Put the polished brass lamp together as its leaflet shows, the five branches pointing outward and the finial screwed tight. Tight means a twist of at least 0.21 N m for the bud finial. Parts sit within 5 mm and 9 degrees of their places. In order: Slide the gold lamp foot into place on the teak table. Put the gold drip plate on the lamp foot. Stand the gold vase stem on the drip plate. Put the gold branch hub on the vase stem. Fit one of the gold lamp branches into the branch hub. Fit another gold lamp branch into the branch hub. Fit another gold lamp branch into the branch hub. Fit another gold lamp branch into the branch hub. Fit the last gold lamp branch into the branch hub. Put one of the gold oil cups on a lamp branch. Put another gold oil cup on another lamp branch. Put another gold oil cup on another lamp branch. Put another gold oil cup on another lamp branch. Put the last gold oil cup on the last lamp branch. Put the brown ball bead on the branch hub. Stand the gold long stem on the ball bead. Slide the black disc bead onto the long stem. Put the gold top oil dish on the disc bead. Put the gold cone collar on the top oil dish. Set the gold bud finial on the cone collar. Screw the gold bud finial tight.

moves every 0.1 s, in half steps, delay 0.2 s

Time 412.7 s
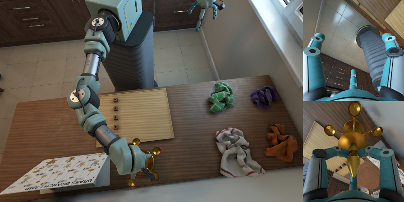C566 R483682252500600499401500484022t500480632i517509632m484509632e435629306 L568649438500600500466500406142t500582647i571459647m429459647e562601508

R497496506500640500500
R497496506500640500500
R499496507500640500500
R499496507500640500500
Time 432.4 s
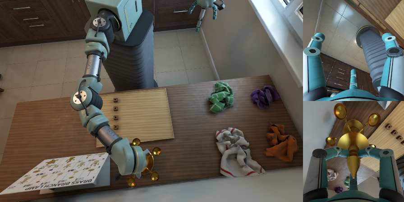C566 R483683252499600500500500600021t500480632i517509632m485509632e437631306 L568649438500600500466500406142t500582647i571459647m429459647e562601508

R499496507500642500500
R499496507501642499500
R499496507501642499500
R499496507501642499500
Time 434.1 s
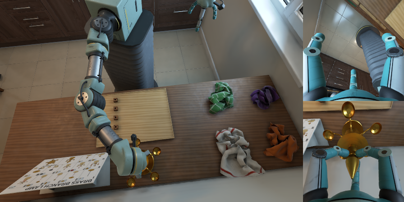C566 R483683253501600501591500458021t500480632i515506631m489516632e438634306 L568649438500600500466500406142t500582647i571459647m429459647e562601508

R496496502500560500500
R494496500500572500500i484500490
R492496500500568500500t500516489i488497493
R492496503499552499500i494494496
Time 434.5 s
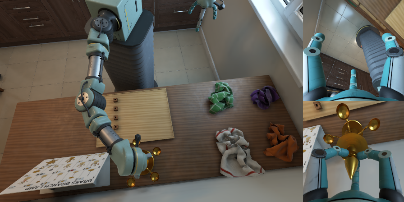C566 R484683252501600501577500436020t500478633i507513629m491515631e439635306 L569649438500600500466500406142t500582647i571459647m429459647e562601508

R490494505499532499500
hold
Ri494493496m502474487
hold
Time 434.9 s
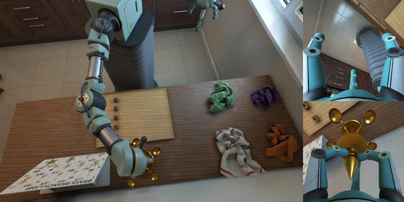C566 R484683252502600501561500421020t500478633i508513629m494515631e438635306 L568649438500600500466500406142t500582647i571459647m429459647e562601508

hold
Rt500510494i497496498m501485493
Rt500501500i499500500m500499500
Rt500499500i501501500m499501500
Rt500497500i502501500m497501500
Rt500495500i503501500m495500500
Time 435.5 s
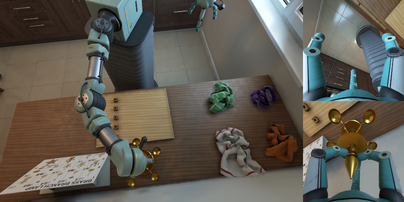C566 R484683252502600501560500420021t500478633i509513630m494516631e438635306 L568649438500600500466500406142t500582647i571459647m429459647e562601508

Rt500493500i507502500m489503500
Rt500490503i517506504m478503503
Rt500493502i519504505m480501503
Ri512501504m488499503
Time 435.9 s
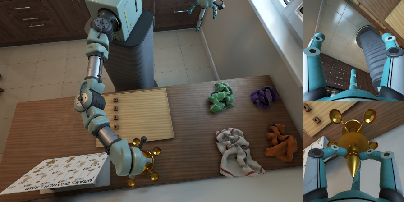C566 R483683252502600501560500420033t500471633i515516630m486519631e437635306 L568649438500600500466500406142t500582647i571459647m429459647e562601508

Rm496498501
hold
Ri500499500
hold
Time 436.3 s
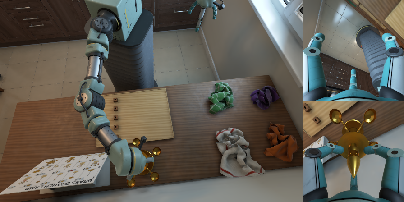C566 R483683252502600501560500420053t500466635i530518635m470518635e438635306 L568649438500600500466500406142t500582647i571459647m429459647e562601508

Rm500499500
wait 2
Rt500497505i506503509m494503509
Rt500488511i508504510m492505510
Rt500489510i508504509m492505509
Ri505503505m494503505
